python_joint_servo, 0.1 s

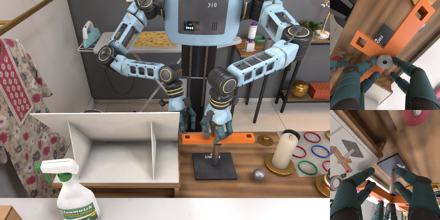R joints 39 36 -64 114 -143 73 96, 459 -44 153, 38 28 -88, -84 51 -20, 42, tips 19 -29 131, 19 29 131, -19 29 131, -19 -29 131. L joints 81 20 -93 78 -98 82 101, 518 64 187, 0 1 -100, 73 68 0, 26, tips 19 21 132, 19 -21 132, -19 -19 131, -19 19 131. Torso joints 832. Base. Camera 1148 -25 780, -78 -11 -61, -12 99 -2
right.servo_j([0.689, 0.622, -1.124, 1.989, -2.500, 1.278, 1.670])
right.gripper.move(0.042)
right.move_thumb(0.019, -0.029, 0.131)
right.move_index(0.019, 0.029, 0.131)
right.move_middle(-0.019, 0.029, 0.131)
right.move_ring(-0.019, -0.029, 0.131)
left.servo_j([1.405, 0.352, -1.624, 1.356, -1.704, 1.436, 1.769])
left.gripper.move(0.026)
left.move_thumb(0.019, 0.021, 0.132)
left.move_index(0.019, -0.021, 0.132)
left.move_middle(-0.019, -0.019, 0.131)
left.move_ring(-0.019, 0.019, 0.131)
torso.move(0.832)
base.move(0.000, 0.000, 0.000)

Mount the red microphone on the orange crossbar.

right.gripper.move(0.041)
left.servo_j([1.398, 0.360, -1.612, 1.354, -1.713, 1.436, 2.019])
left.gripper.move(0.011)
left.move_thumb(0.019, 0.017, 0.130)
left.move_index(0.019, -0.012, 0.129)
left.move_middle(-0.019, -0.012, 0.128)
left.move_ring(-0.019, 0.012, 0.128)
